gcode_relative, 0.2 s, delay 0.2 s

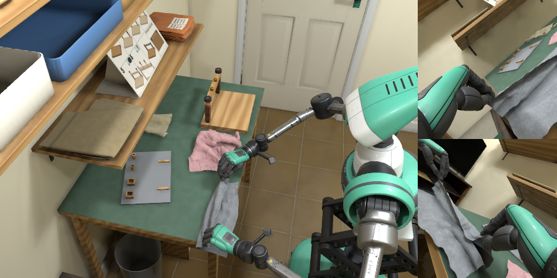R 578 -32 65, 43 52 -74, 48 57 67, 0, tips 13 39 125, 20 51 126, 4 49 125, -13 47 122, -28 49 110. L 556 272 84, 59 -21 -78, -72 28 -63, 0, tips 12 -45 124, 21 -49 125, 4 -50 127, -13 -47 122, -28 -49 110. Base. Camera 360 1049 1286, 19 -71 -67, -97 -26 0

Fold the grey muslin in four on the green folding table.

T1 G91 G1 X-6.5 Y-1.2 Z-6.5 A0.4 B-0.3 C0.5 S0.0
T2 G91 G1 X-10.4 Y-2.1 Z-8.5 A-0.4 B-0.5 C-0.1 S0.0
